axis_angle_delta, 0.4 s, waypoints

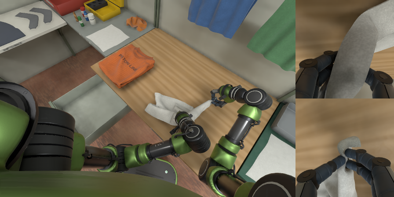R 544 -253 908, 21 14 -97, -63 -74 -24, 0, tips 0 -7 142, 12 8 145, -12 9 145. L 385 -111 905, 44 -21 -87, 61 78 13, 0, tips 0 7 142, 12 -8 145, -12 -7 144. Base. Head 15 60. Camera 97 16 1557, 48 13 -87, 26 -97 0

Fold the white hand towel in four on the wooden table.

right position: 0.0 0.0 -0.5; rotation: -0.66 0.49 -0.57 0.9; thumb: 0.0 1.5 -0.8; index: 0.0 -1.4 -0.6; middle: 0.0 -1.4 -0.6
left position: 0.0 0.0 -0.6; rotation: -0.40 0.73 -0.54 2.1; thumb: 0.0 -1.5 -0.8; index: 0.0 1.4 -0.6; middle: 0.0 1.1 -0.5
head: -0.1 0.0
